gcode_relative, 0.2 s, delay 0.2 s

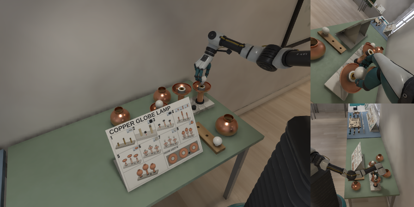R 434 -574 210, 0 0 -100, 62 78 0, 37, tips 16 20 124, 24 72 125, 6 72 125, -10 43 56, -22 41 51. Base. Camera 467 458 857, 19 -75 -64, -98 -21 -5

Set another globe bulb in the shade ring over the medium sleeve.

G91 G1 X-0.5 Y0.1 Z-6.7 A0.0 B0.0 C0.0 S21.8
